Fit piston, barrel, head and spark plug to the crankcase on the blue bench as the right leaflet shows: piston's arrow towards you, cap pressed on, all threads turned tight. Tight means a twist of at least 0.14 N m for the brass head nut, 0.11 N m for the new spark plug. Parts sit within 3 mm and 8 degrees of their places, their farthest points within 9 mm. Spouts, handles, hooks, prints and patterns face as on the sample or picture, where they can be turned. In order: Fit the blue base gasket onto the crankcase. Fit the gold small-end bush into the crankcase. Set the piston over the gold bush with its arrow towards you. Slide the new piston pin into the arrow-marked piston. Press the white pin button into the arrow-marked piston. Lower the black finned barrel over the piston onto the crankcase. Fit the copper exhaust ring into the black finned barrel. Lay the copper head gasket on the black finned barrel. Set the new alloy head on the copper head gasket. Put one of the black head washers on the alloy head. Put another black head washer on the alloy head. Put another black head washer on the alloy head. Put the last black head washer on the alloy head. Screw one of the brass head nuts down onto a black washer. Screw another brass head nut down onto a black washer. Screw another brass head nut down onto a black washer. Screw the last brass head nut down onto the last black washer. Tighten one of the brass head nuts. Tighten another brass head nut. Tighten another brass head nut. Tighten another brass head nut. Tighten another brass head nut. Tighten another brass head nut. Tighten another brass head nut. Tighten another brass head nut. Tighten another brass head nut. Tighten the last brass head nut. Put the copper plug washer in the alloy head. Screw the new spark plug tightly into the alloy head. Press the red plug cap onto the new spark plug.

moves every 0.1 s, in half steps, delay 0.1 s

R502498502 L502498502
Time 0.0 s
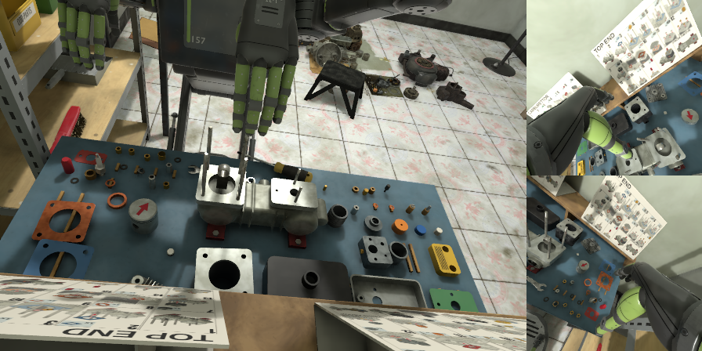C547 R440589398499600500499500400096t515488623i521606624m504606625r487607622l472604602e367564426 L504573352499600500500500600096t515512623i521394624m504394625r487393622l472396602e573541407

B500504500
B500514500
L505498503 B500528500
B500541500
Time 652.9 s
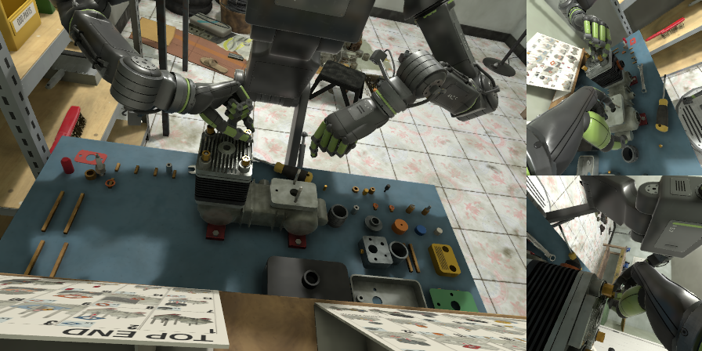C547 R509609376580554474534495594003t512536623i516564623m507543569r490541561l479540556e421584424 L555620380500600501595499531039t515490624i515416625m507457574r490460566l479461560e640598420

Rt505526489i502482494m500500497r500500497l500500498
R499496506t503489501i498504503m500499503r500500502l500500502
R498490509t503486502r500499503l500500502
R497482507t503486502i498506503r500499503
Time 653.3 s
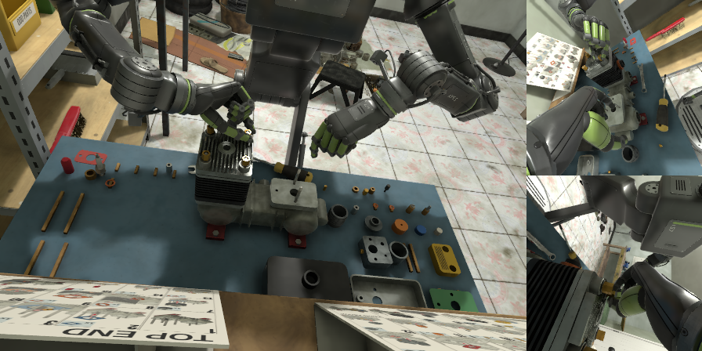C547 R509609376580554474533495594006t515532624i515563625m507543572r490540564l479540558e421583424 L556620380500600501595499531039t515490624i515416625m507457574r490460566l479461560e640598420

R500478502t501494501i500502501r500500502l500500502
R502478500t499501500i500499500m499501501
R502484500
Rt499503499m500501501
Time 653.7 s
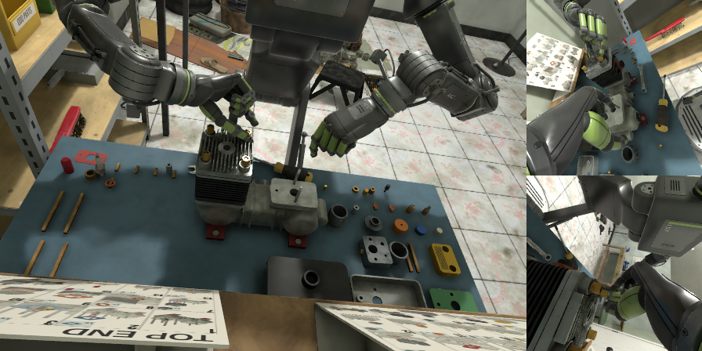C547 R509605376580554474533495594012t515527625i515565626m506543573r490540565l478539559e421582423 L555620380500600501595499531039t515490624i515416625m507457574r490460566l479461560e640598420

Rt500502500
Ri500499499
R500494500
R501474484500498500500
R499454464500494500500
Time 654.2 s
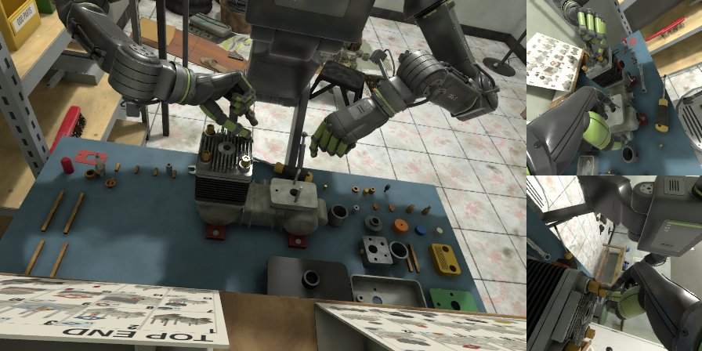C547 R509604375580554474533495594009t515529625i515564625m506544574r490540566l478540560e421582422 L555620380500600501595499531039t515490624i515416625m507457574r490460566l479461560e640598420

R498468439500492502500e537488442
R497496423500490502500e550492435
R498522437500492500500e547502448
R501536463500494500500
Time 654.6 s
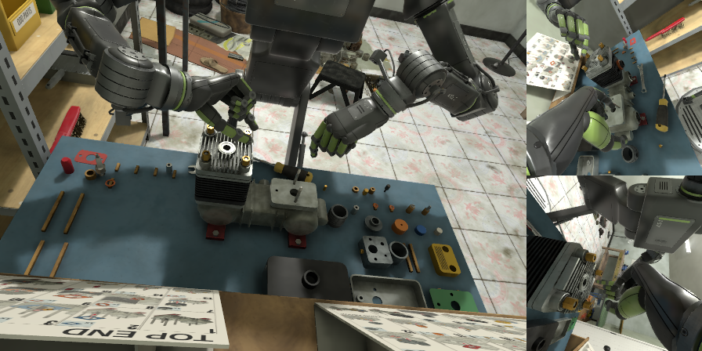C547 R508599363582554479528495596009t515529625i515564625m506544574r490540566l478540560e429580412 L555620380500600501595499531039t515490624i515416625m507457574r490460566l479461560e640598419

R499526486
hold
hold
hold
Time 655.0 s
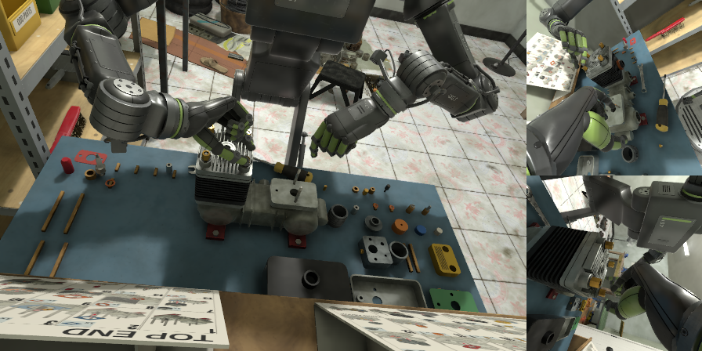C547 R508604358582554482525495597009t515529625i515564625m506544574r490540566l478540560e433582408 L555620380500600501595499531039t515490624i515416625m507457574r490460566l479461560e640598419

hold
hold
R500506502
R500514502
R500518502
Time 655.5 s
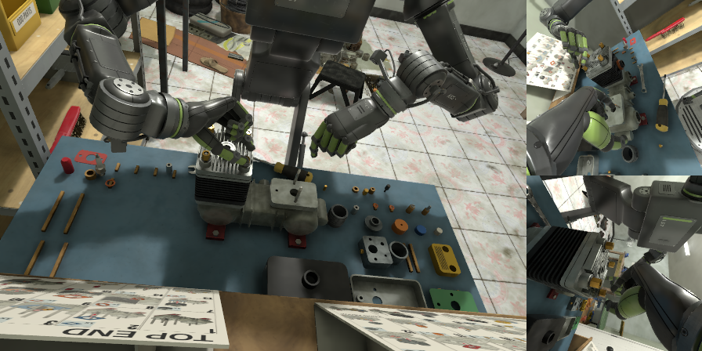C547 R508605358582554481525495597009t515529625i515564625m506544574r490540566l478540560e433582408 L555620380500600501595499531039t515490624i515416625m507457574r490460566l479461560e640598419

R500518502
R501510504
hold
R500498502
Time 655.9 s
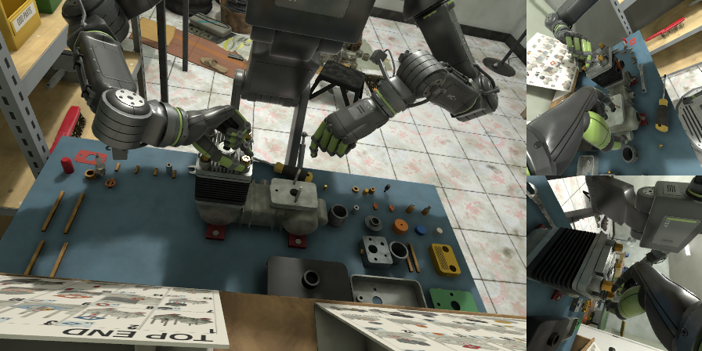C547 R508609358582554481525495597009t515529625i515564625m506544574r490540566l478540560e434583409 L555620380500600501595499531039t515490624i515416625m507457574r490460566l479461560e640598419

hold
Rt500506500i500496501
hold
Rt500506500i501495500
Rt500506500i501493500
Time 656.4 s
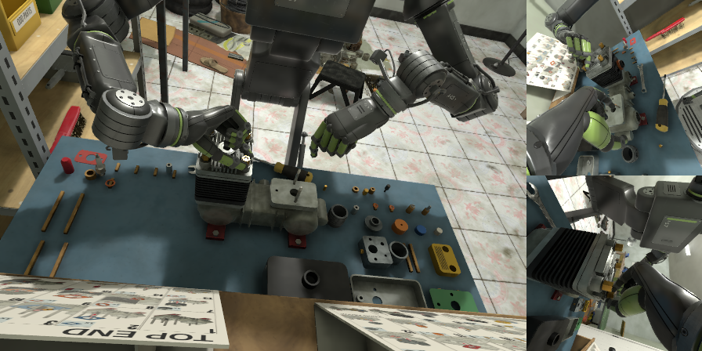C547 R508609358582554481525495597003t515534625i515560626m506544574r490540566l478540560e434583409 L555620380500600501595499531039t515490624i515416625m507457574r490460566l479461560e640598419

Rt500502499i501496499
Rt503525489i505475488m500500498r500500499l501500499
Rt507545472i510456470m500500497r500500497l501500497
Rt510555456i514449454m500500497
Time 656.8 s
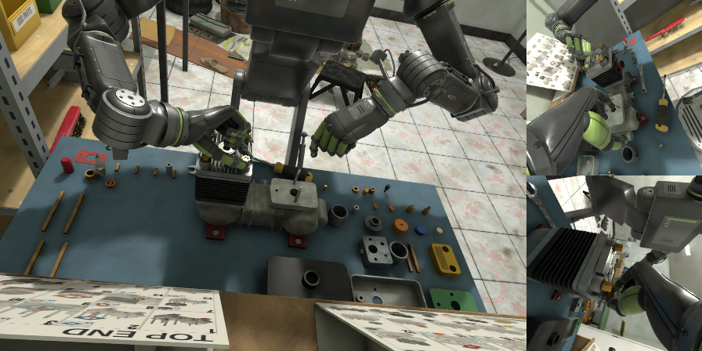C547 R508609358582554481525495597000t515536624i516557625m506544573r490540565l479540559e434583409 L555620380500600501595499531039t515490624i515416625m507457574r490460566l479461560e640598419

Rt510554457m500500497r500500497l500500497
Rt510552458i514448454m500500497r500500497
R500496508498502500500t510549461i515445454m500500497r500500497l500500498
R501494514498516500500t510548463m500500497r500500497l501501498
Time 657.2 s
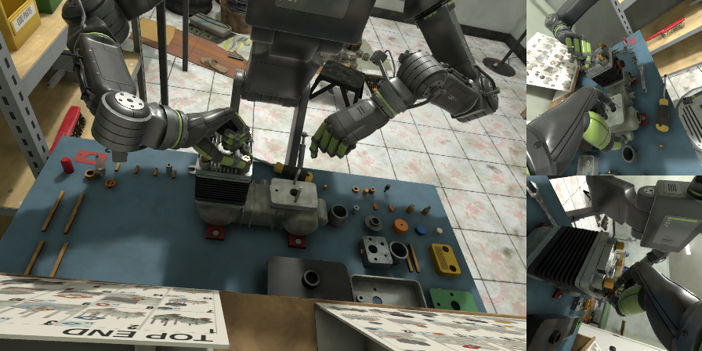C547 R508609357582554481526495596000t515541622i515562625m507544569r490540561l479540555e434583409 L555620380500600501595499531039t515490624i515416625m507457574r490460566l479461560e640598419

R501496516500530500500
R503496516500536498500i515444453m500500497r500501498l500501498
R503496516500536498500e462498546
R503494514500524500500i515444454m500500497r499501498l500500498
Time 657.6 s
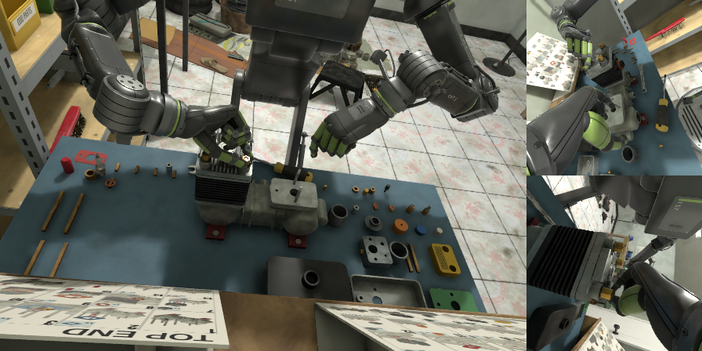C547 R508609357574554460550495587000t514540623i516561624m507544565r491541558l479541553e425584418 L555620380500600501595499531039t515490624i515416625m507457574r490460566l479461560e640598420

hold
hold
Rt511549462m500501499r500502499l500501499
R502494510500502498500
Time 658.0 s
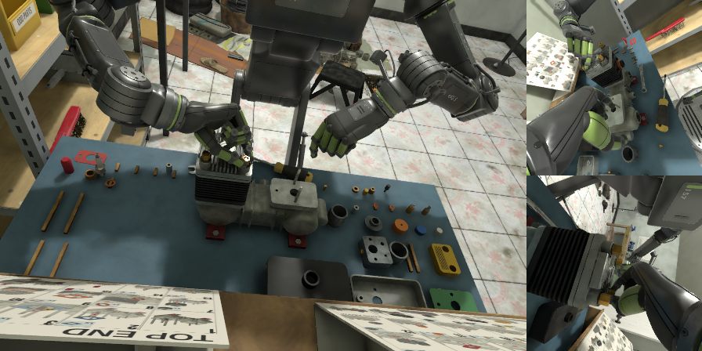C547 R508609357573554458553495585000t514541623i516561624m507544564r490541557l479541551e424584419 L555620380500600501595499531039t515490624i515416625m507457574r490460566l479461560e640598420

R502496512500512500500
R505496513500522500500
R505496513500518500500
hold
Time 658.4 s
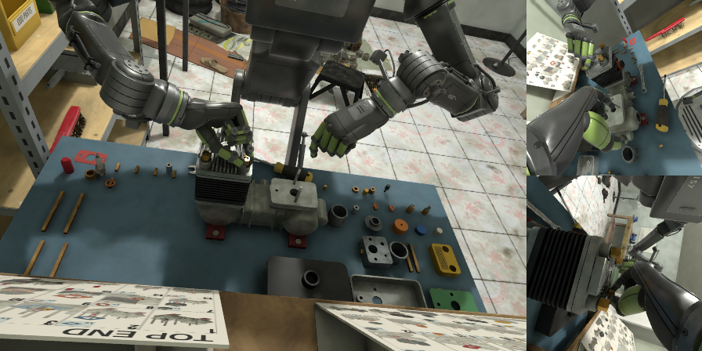C547 R508609357568554450562495578000t514541623i516561624m507545563r490543556l478542551e422584422 L555620380500600501595499531039t515490624i515416625m507457574r490460566l479461560e640598420

hold
R502494512502508498500
R503494514500518498500
R505494513500514500500
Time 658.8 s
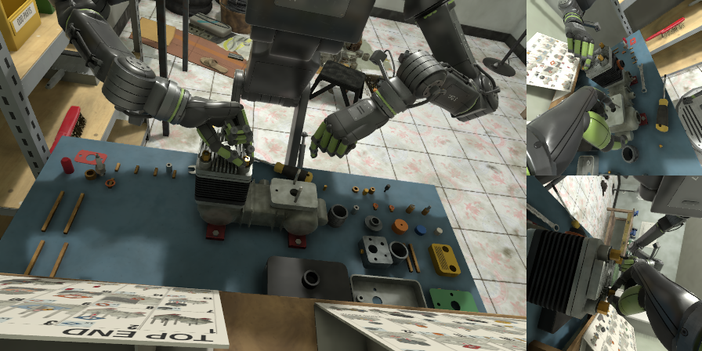C547 R508609357565554446566494575000t514541623i516561624m507545563r490543556l478542551e421583424 L555620380500600501595499531039t515490624i515416625m507457574r490460566l479461560e640598420

hold
hold
R504496511500512500500
R505496513500520500500
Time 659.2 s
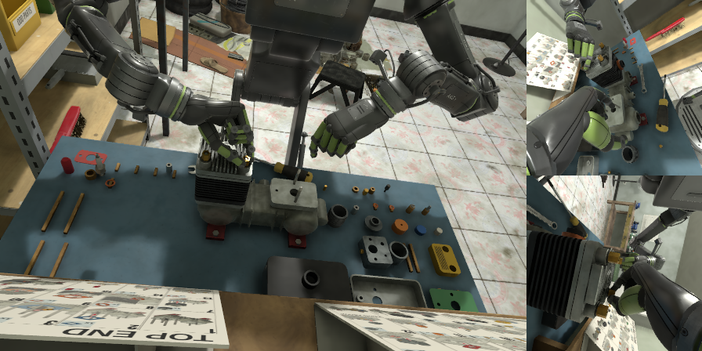C547 R508609358560554442572495569000t514541623i516561624m507545563r490543556l478542551e419583427 L555620380500600501595499531039t515490624i515416625m507457574r490460566l479461560e640598420

R505496513500516500500
hold
hold
R504494511500510500500
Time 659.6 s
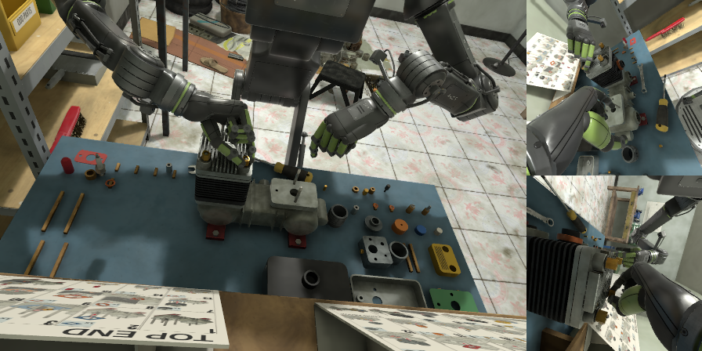C547 R508609358556554437577495564000t513541623i516561624m507545563r490543556l478542551e417582429 L555620380500600501595499531039t515490624i515416625m507457574r490460566l479461560e640598420

R505494513500520500500
R505494513
hold
R503496516500500500500t511549459i514445456
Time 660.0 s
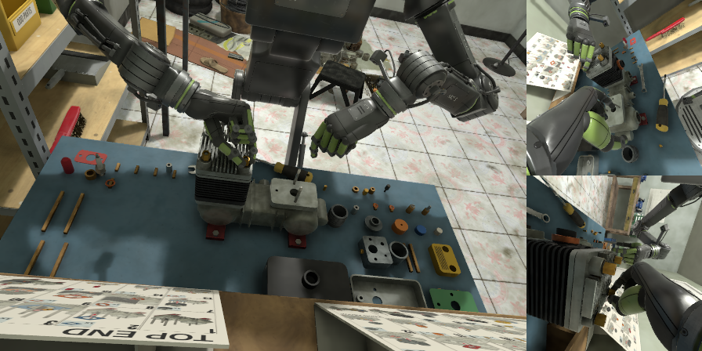C547 R509609356550554432582495556000t515545622i516561624m507545563r490543556l478542551e416581430 L556620380500600501595499531039t515490624i515416625m507457574r490460566l479461560e640598420

Rt510545462
R503496528
Rt506535475i510454472
Rt502514493i503482494
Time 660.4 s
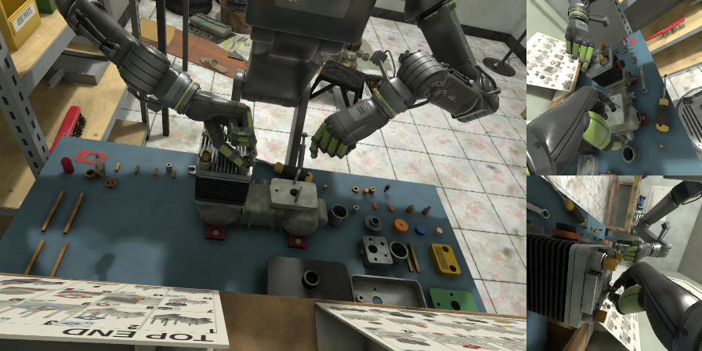C547 R509609356549553431583495555000t515546621i516561624m507545563r490543556l478542551e416581431 L556620380500600501595499531039t515490624i515416625m507457574r490460566l479461560e640598420

Rt500499500i500501500
Rt501500499i500505500
Rt501502498i500505500
hold
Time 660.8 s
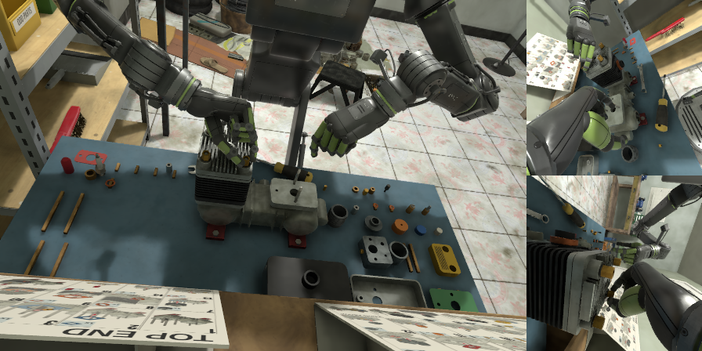C547 R509609359550554432582495556003t513536623i516563624m507545563r490543556l478542551e416581431 L555620381500600501595499531039t515490624i515416625m507457574r490460566l479461560e640598420

Rt502507498i500499500
Rt502508497i500495499
Rt501508497
Rt501508497
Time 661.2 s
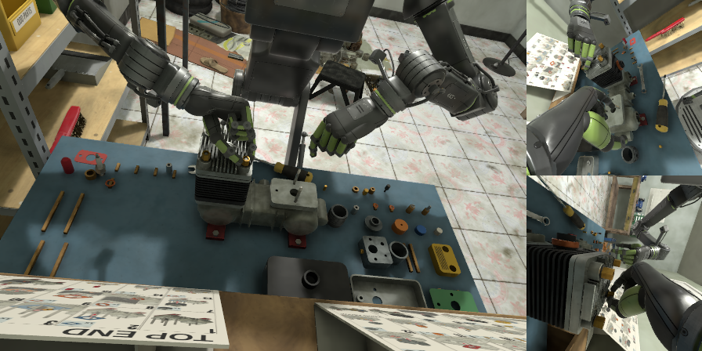C547 R508609359550554432582495557001t515538622i516562624m507545563r490543556l478542551e415581432 L555620380500600501595499531039t515490624i515416625m507457574r490460566l479461560e640598420

Rt501509497i500497500
Rt501509496
Rt501510496i500496500
Rt501511495
Rt501512495i501496499
Rt501512494
R509490502t500512494i500495498
R509482502t500512495i500495498
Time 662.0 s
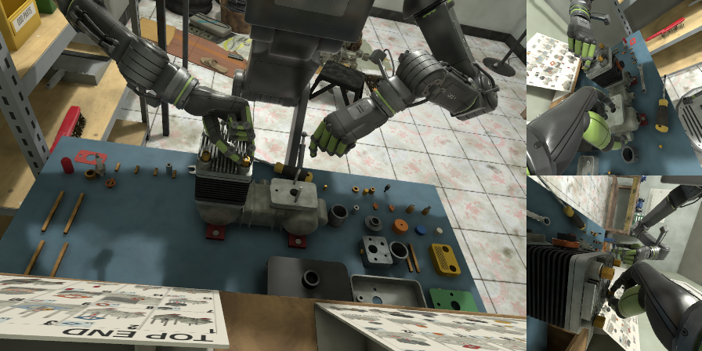C547 R508609359550554432582495557000t516541621i516562625m507545563r490543556l478542551e415581431 L555620380500600501595499531039t515490624i515416625m507457574r490460566l479461560e640598420

R509476502t499512495i500495498e497488494
R508472500t498512495i501495498
R509482502
Rt499490504i500501501m500499504r500500503l500499503
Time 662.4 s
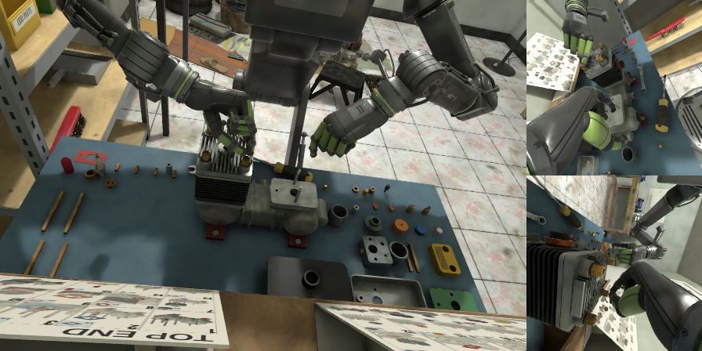C547 R509605359550554433582495557000t516550617i516559624m507545563r490543556l478542551e415579430 L555620380500600501595499531039t515490624i515416625m507457574r490460566l479461560e640598420

Rt499483506i499503501r500499504
Rt499483506i499503501m500499507r500498507l501498506
Rt500489504i499503501
Rm499501504r500501503l500500503
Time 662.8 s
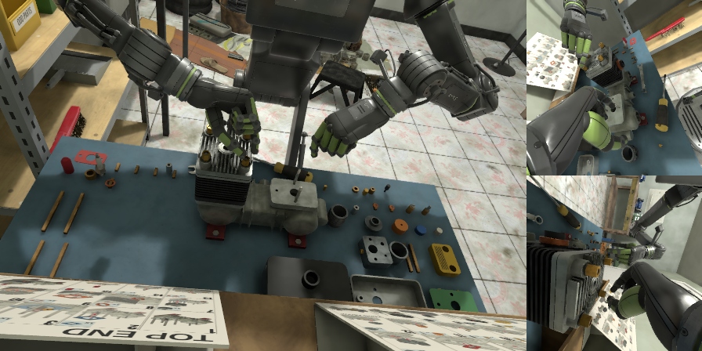C547 R509604359550554433582495557005t515533623i515563625m507544569r490541562l479540556e415579430 L555620380500600501595499531039t515490624i515416625m507457574r490460566l479461560e640598420

R490484502500498500500t500495500i500503500m499500502r500500502l500500502
R474460501503492504500t500497500m500500502r500500502
R451458499507488505500m500500502
R427480500509484504500m500500502r500499501l500500501
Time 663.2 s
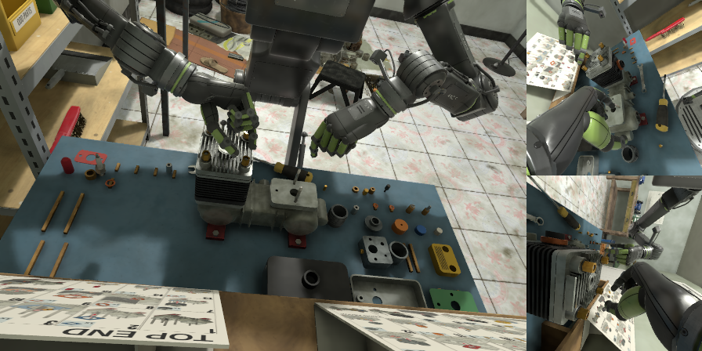C547 R506601359551555434581495559012t515528624i515565625m506544572r490541565l479539558e414577431 L555620380500600501595499531039t515490624i515416625m507457574r490460566l479461560e640598419

R427508500507484505500r500499501
R447532502505486505500
R472532501503492504500
R492516502
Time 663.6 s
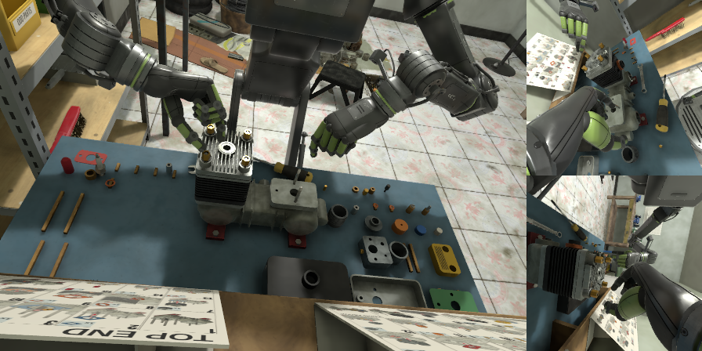C547 R492602359556560443573495568013t515527624i515566625m506544574r490540566l478539559e413575433 L555620380500600501595499531039t515490624i515416625m507457574r490460566l479461560e640598419

hold
hold
hold
hold
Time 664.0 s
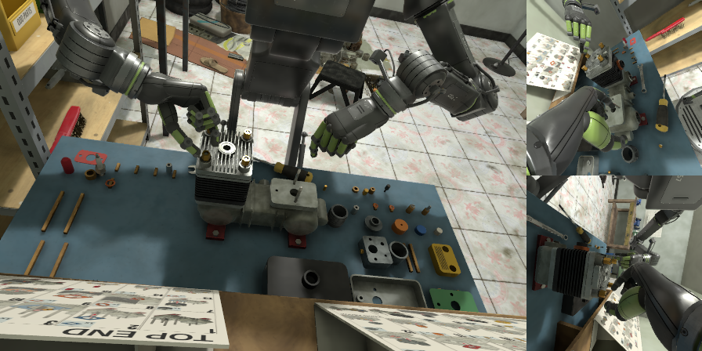C547 R491604359557561444573495568013t515527624i515566625m506544574r490540566l478539559e413576433 L555620380500600501595499531039t515490624i515416625m507457574r490460566l479461560e640598419

R502498502500498500500
R502500502e501494494
R502506502
R500514502
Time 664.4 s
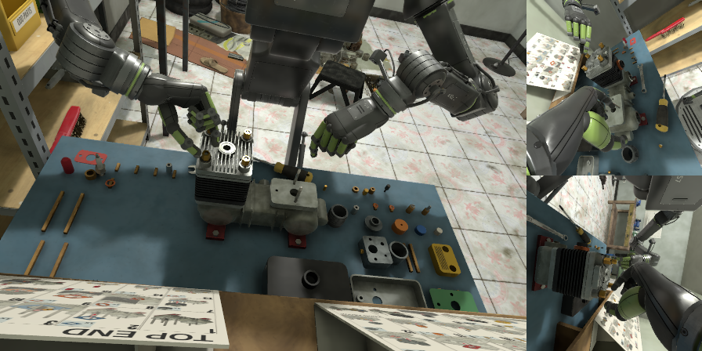C547 R491605359557561445572495569013t515527624i515566625m506544574r490540566l478539559e413575432 L555620380500600501595499531039t515490624i515416625m507457574r490460566l479461560e640598419

R500518502
R502518502
R502510502
hold
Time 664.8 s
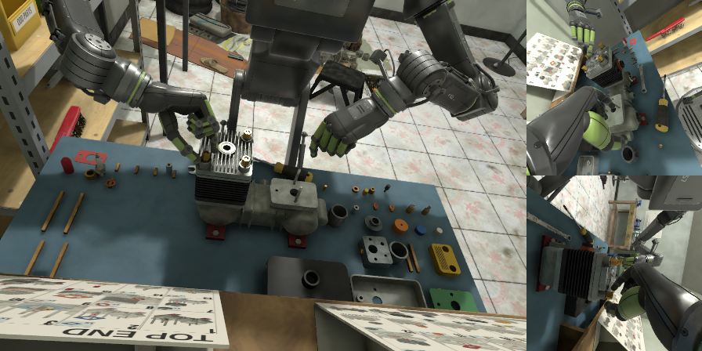C547 R491609359557561445572494569013t515527624i515566625m506544574r490540566l478539559e413577432 L555620380500600501595499531039t515490624i515416625m507457574r490460566l479461560e640598420

hold
R501498504t500505500i500496500
R499498504
Rt500505500i500496500
Rt500505500i500496500
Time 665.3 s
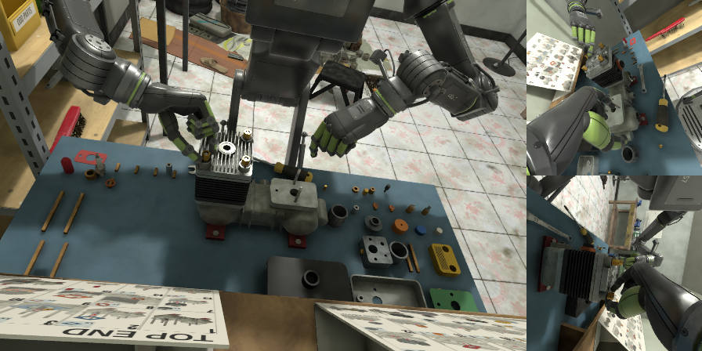C547 R491609359557561445572495569006t515532624i515563625m506544574r490540566l478539559e413577433 L555620380500600501595499531039t515490624i515416625m507457574r490460566l479461560e640598420

Rt500505500i500496500
Rt500505500i500495500
Rt501510497i502490497
Rt504533483i506468483m500500498r500500498l501500498
Rt509550465i512453464m500500497r500500497
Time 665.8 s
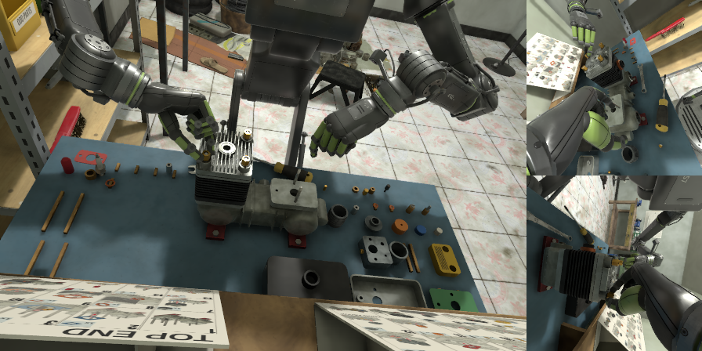C547 R490609359557561445572495569000t515536625i516559625m506544574r490540566l478539559e413577433 L555620380500600501595499531039t515490624i515416625m507457574r490460566l479461560e640598420

Rt510553457i513450456m500500497r500500497l501500497
Rt510553458m500500497r500500497
R505496507500502500500t510550460i514447455m500500497r500500497l500500498
R509496513500518500500t510547463m500500497r500500497l500500498
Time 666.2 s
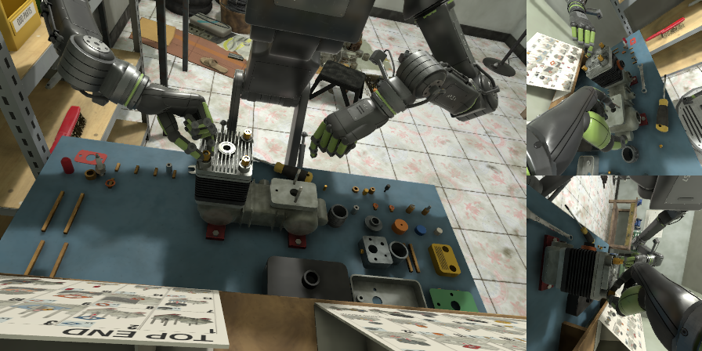C547 R490609358557561444573495569000t515542622i516562624m506544570r490540563l479539556e413577433 L555620380500600501595499531039t515490624i515416625m507457574r490460566l479461560e640598419

R513496514500534502500m500500497r500500497l500500498
R513496514500542502500
R513496512500542500500m500500497r500501497l500501498
R512496510500526498500
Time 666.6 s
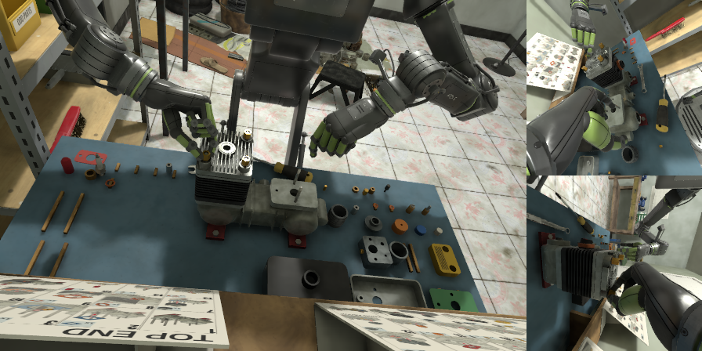C547 R490609358540561432588496548000t514542622i516562624m507544566r491540559l479540554e409573440 L555620381500600501595499531039t515490624i515416625m507457574r490460566l479461560e640598420

Rt511548462m500500497l500501498
Ri514446457m500501498r499501499
hold
R508494509500502500500
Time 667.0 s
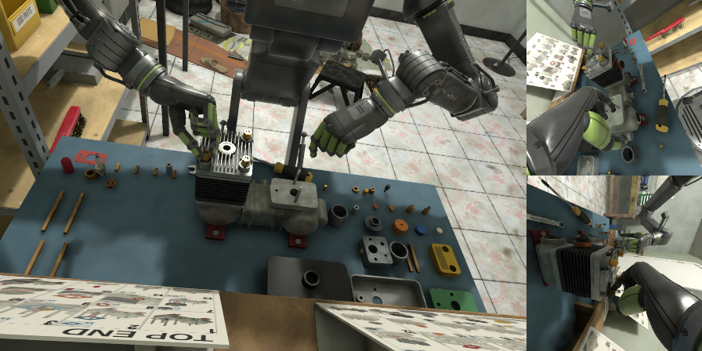C547 R490609359535561429591495541000t514541622i516561624m507545563r490541557l478541552e409572441 L555620380500600501595499531039t515490624i515416625m507457574r490460566l479461560e640598420

R510494508500508500500r500502499l500501499
R511494506500514500500
R511496506500518500500
R511494506500518500500
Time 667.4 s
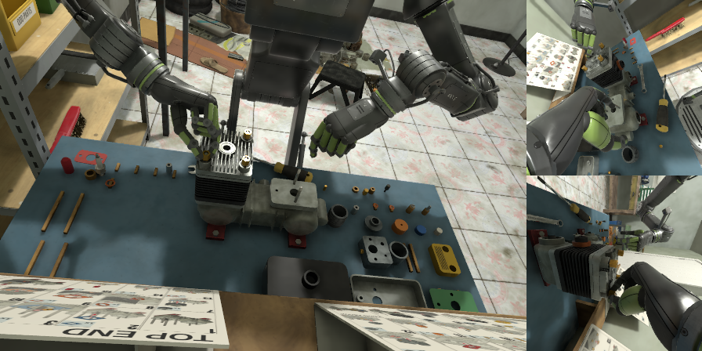C547 R490609359531562428593495536000t513541623i516561623m507545563r490543556l478542551e408571442 L555620380500600501595499531039t515490624i515416625m507457574r490460566l479461560e640598420

R509494506500512500500
R509494504t513549461i513447459
hold
hold
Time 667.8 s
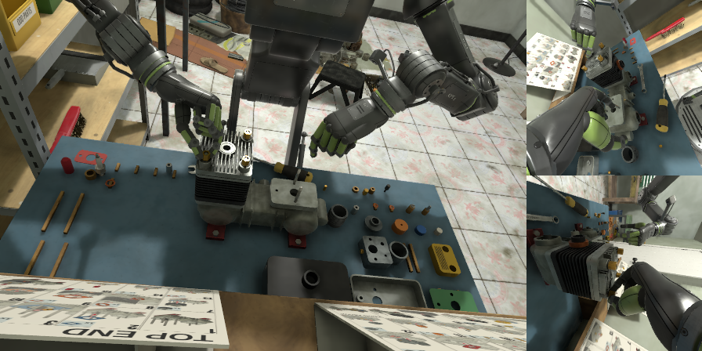C547 R491609359525562426596495528000t513540623i516561623m507545563r490543556l478542551e408570442 L555620380500600501595499531039t515490624i515416625m507457574r490460566l479461560e640598420

R509496504498508500500
R511496504498514500500t513550460
R511496504500516500500
R511494502500516498500
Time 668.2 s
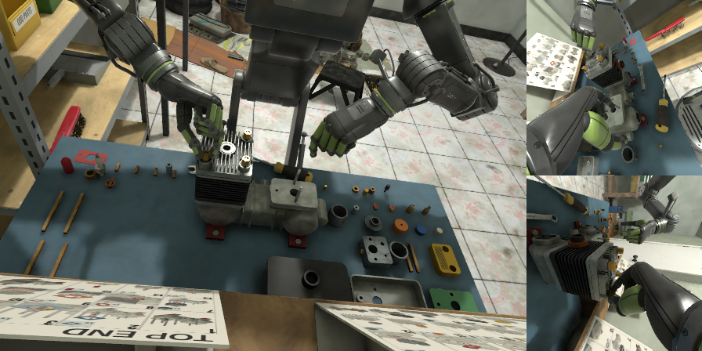C547 R491610359520562424598495521000t513540623i516560623m507545563r490543556l478542551e407569443 L555620381500600501595499531039t515490624i515416625m507457574r490460566l479461560e640598420

R510494500498510498500e499492496
Rt508542463i513449459
hold
hold
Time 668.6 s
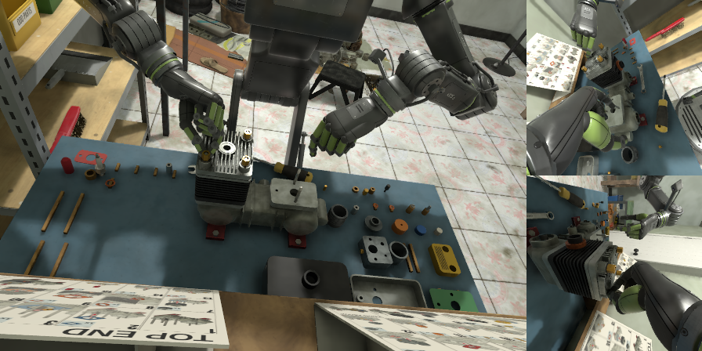C547 R490609360515562423599495515000t517547620i516560624m507545563r490543556l478542551e407568443 L555620381501600501595499531039t515490624i515416625m507457574r490460566l479461560e640598420

Rt507542465i512450462
Rt505532477i509458474m500500502r500499502l500499501
Rt500506497i503482494m500499503r500499504l501498505
Rt498484503i499503501m500499509r500498508l501498508
Rt497483503i498509502m500499506r500499505
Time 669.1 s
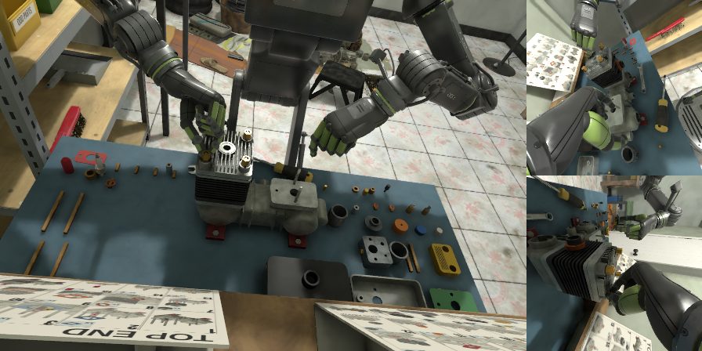C547 R491609360516562423599495516000t518541622i517557624m507544567r490542560l479540555e407568443 L555620381500600500595499531039t515490624i515416625m507457574r490460566l479461560e640598420

Rt496483502i498511502l500499504
Rt497489501i499506501m500500502r500500502
Rt500498501i500501500
Rt501503500i500499500m499500502r500500502
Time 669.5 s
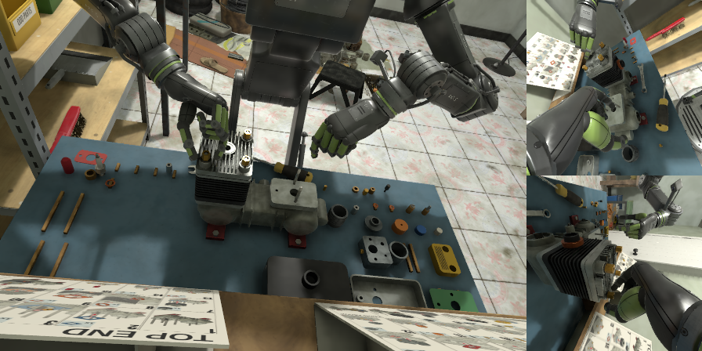C547 R492609358516561423599495516016t514524624i515567626m507544572r490541564l479539559e407568442 L556620380500600501595499531039t515490624i515416625m507457574r490460566l479461560e640598419

R501498504500498500500m499500502
R498496502500488502500r500499501
R498492500500474502500e504514497
R498490498500466500500m500500501
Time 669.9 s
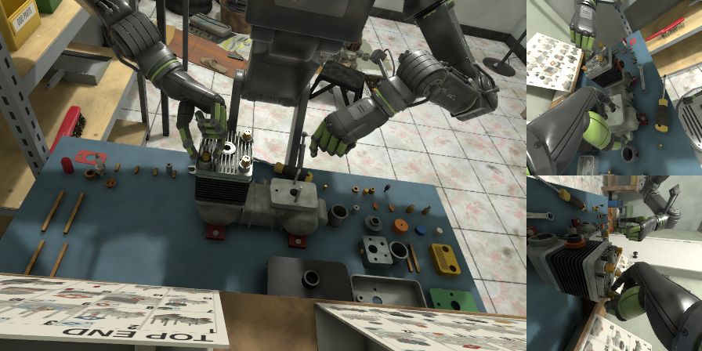C547 R491608359523562425597495525012t515528624i515566626m506543574r490540566l479539559e408569442 L555620380500600501595499531039t515490624i515416625m507457574r490460566l479461560e640598419

R498490500500460500500
R496486499500456500500
R496486499500454498500
R498486498500460498500
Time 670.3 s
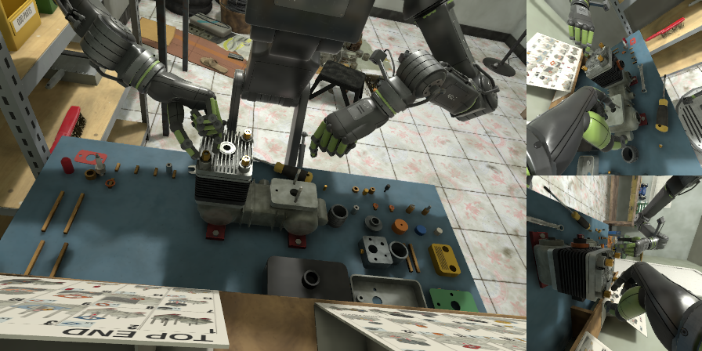C547 R491606359543561434586495551012t515528624i515566626m506543574r490540566l479539559e409573439 L555620380500600501595499531039t515490624i515416625m507457574r490460566l479461560e640598419

R500490500500476500500
R502496502
hold
hold
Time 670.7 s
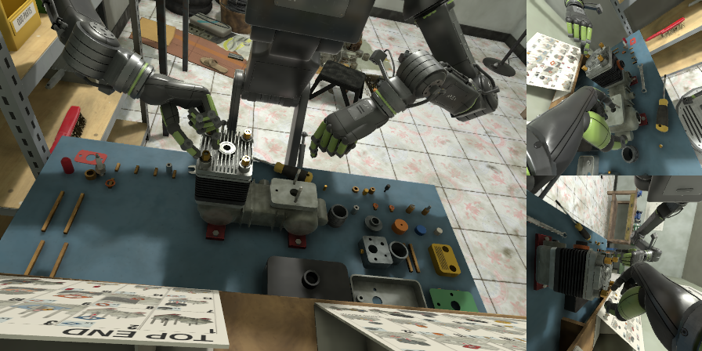C547 R491605359553561441577494564012t515528624i515566626m506543574r490540566l479539559e412575434 L555620380500600501595499531039t515490624i515416625m507457574r490460566l479461560e640598419

hold
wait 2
R502500502
hold
hold
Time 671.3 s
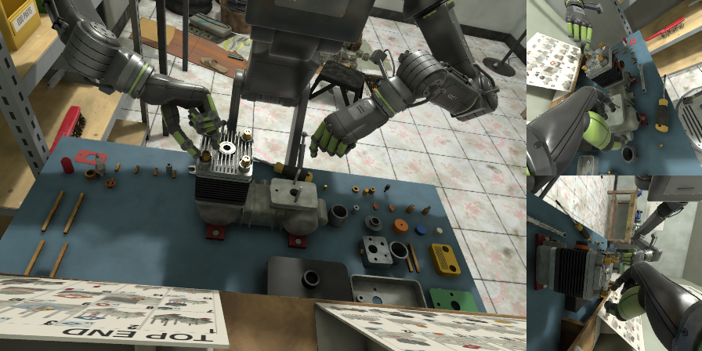C547 R491605359553561441577494563012t515528624i515566626m506543574r490540566l479539559e412576434 L555620380500600501595499531039t515490624i515416625m507457574r490460566l479461560e640598419

hold
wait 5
R500504502498500498500
R500512502495500497500
R501514504493498497500
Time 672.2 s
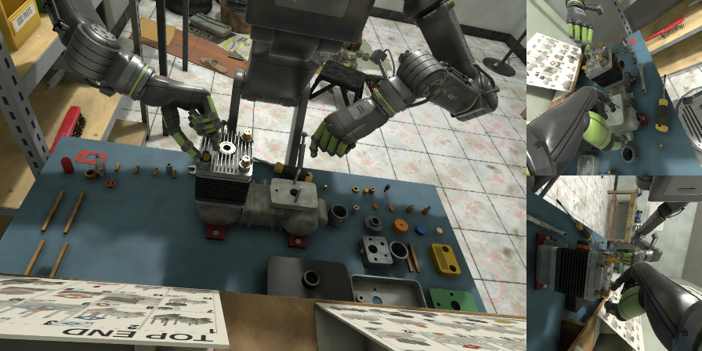C547 R491607359554560440577494563012t515528624i515566626m506543574r490540566l479539559e412576435 L555620380500600501595499531039t515490624i515416625m507457574r490460566l479461560e640598419

R501512504493498497500
R500506502
hold
hold
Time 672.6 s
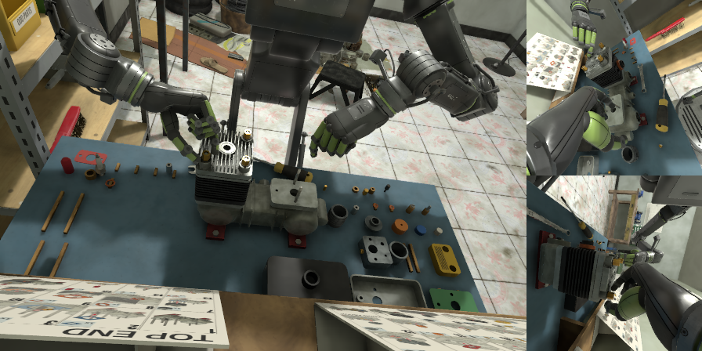C547 R491609359555557439576495564012t515528624i515566626m506543574r490540566l479539559e412577436 L555620380500600501595499531039t515490624i515416625m507457574r490460566l479461560e640598419

hold
Rt500504500i501494500
R500498502500500498500
Rt500504500i501494500
Rt500504500i500494500
Ri500499499
